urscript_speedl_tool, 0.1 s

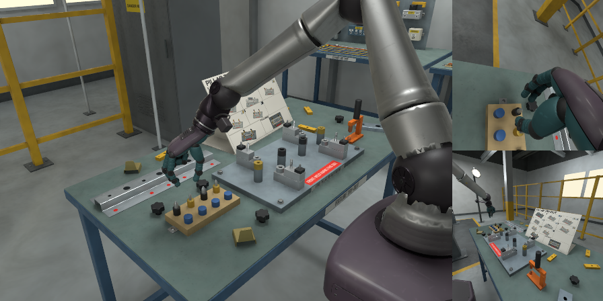R -118 459 767, 0 100 0, -97 0 -25, 33, tips 15 23 124, 23 71 125, 6 71 125, -10 40 66, -22 39 60. Base. Camera 591, -2 45 89, 100 4 0

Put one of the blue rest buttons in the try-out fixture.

speedl(in_tool([0.000, -0.002, 0.083, 0.00, 0.00, 0.00]), a=5)
rq_move(168)
set_thumb([0.000, 0.000, 0.000])
set_index([0.000, 0.000, 0.000])
set_middle([0.000, 0.000, 0.000])
set_ring([0.000, 0.000, 0.000])
set_little([0.000, 0.000, 0.000])
set_base([0.000, 0.000, 0.00])
